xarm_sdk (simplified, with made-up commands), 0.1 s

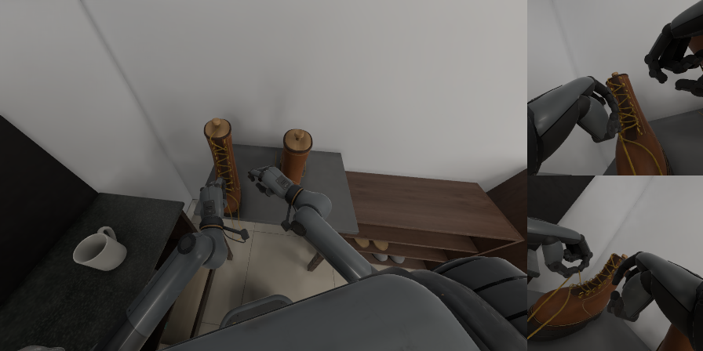R 494 -91 157, 63 46 -63, 55 31 78, 3, tips 17 32 107, 25 60 109, 6 44 75, -13 40 67. L 510 18 143, 80 -25 -54, -57 -9 -81, 0, tips 17 -39 108, 24 -50 109, 6 -45 65, -13 -42 58. Base. Camera 125 -21 630, 62 -17 -76, -27 -96 0
right.set_servo_cartesian([493.7, -91.1, 156.9, 128.9, -3.6, 123.6])
right.set_gripper_position(26)
right.move_thumb(17.4, 32.3, 107.4)
right.move_index(25.1, 59.9, 108.9)
right.move_middle(5.6, 43.6, 74.8)
right.move_ring(-13.1, 40.0, 66.7)
left.set_servo_cartesian([509.5, 17.9, 143.5, -123.5, -12.6, -99.1])
left.set_gripper_position(0)
left.move_thumb(17.4, -39.4, 107.8)
left.move_index(24.2, -49.9, 109.1)
left.move_middle(5.6, -44.8, 65.3)
left.move_ring(-13.5, -42.4, 57.8)
base.move(0.0, 0.0, 0.0)

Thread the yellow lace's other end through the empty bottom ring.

right.set_servo_cartesian([496.1, -90.9, 145.1, 129.9, -2.0, 122.4])
right.set_gripper_position(29)
right.move_thumb(17.0, 32.3, 107.6)
right.move_index(25.2, 59.2, 109.0)
right.move_middle(5.6, 43.6, 74.9)
right.move_ring(-13.3, 40.0, 66.4)
left.set_servo_cartesian([509.4, 20.0, 142.0, -129.0, -16.6, -91.5])
left.move_thumb(18.3, -42.7, 106.3)
left.move_index(24.2, -45.9, 106.7)
left.move_middle(5.6, -44.9, 65.3)
left.move_ring(-13.3, -41.8, 57.8)
